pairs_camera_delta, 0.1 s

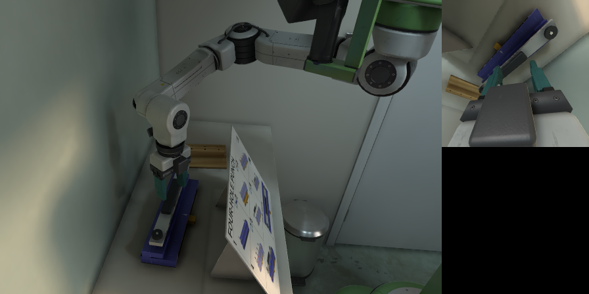R -131 109 869, -6 82 57, -65 40 -64, 60. Base. Camera 769, 5 -82 -57

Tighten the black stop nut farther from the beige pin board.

position x=+12 y=-32 z=+28 rotation rx=+1.4 ry=-18.4 rz=-13.2 grip=+1
